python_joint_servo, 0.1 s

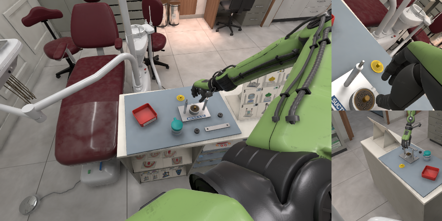R joints -53 112 102 -11 111, 455 -440 145, 0 0 -100, 100 2 0, 27, tips 15 26 124, 21 68 125, 4 68 125, -13 68 121. Torso joints 776. Base. Camera 112 -38 722, 50 -30 -81, -52 -86 0
arm.servo_j([-0.921, 1.952, 1.779, -0.194, 1.933])
arm.gripper.move(0.027)
arm.move_thumb(0.015, 0.026, 0.124)
arm.move_index(0.021, 0.068, 0.125)
arm.move_middle(0.004, 0.068, 0.125)
arm.move_ring(-0.013, 0.068, 0.121)
torso.move(0.776)
base.move(0.000, 0.000, 0.000)

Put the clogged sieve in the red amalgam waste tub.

arm.servo_j([-0.918, 1.955, 1.779, -0.193, 1.935])
arm.move_thumb(0.015, 0.025, 0.124)
arm.move_ring(-0.013, 0.068, 0.122)
torso.move(0.748)
